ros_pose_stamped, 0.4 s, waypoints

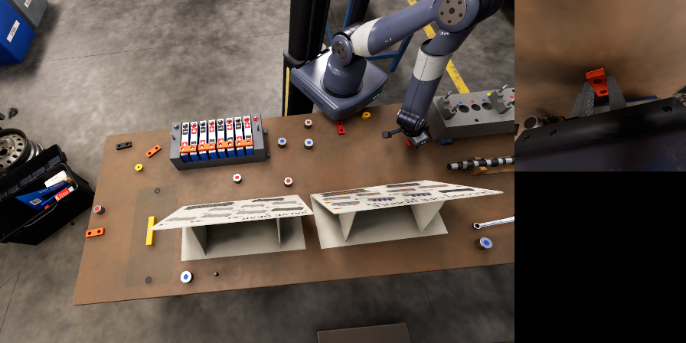R 395 89 867, 14 48 -87, -96 28 0, 23. Base. Camera 526 -678 1756, -39 21 -90, 58 81 -7
pose: {position: {x: 0.3953, y: 0.0890, z: 0.8675}, orientation: {x: -0.579, y: 0.773, z: 0.154, w: 0.209}}
gripper: {position: 0.0233}
base: {forward: 0.0000, left: 0.0000, turn_left: 0.000}

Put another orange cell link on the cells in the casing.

pose: {position: {x: 0.3942, y: 0.0888, z: 0.9054}, orientation: {x: -0.579, y: 0.772, z: 0.154, w: 0.210}}
gripper: {position: 0.0001}
base: {forward: -0.0001, left: 0.0001, turn_left: 0.000}
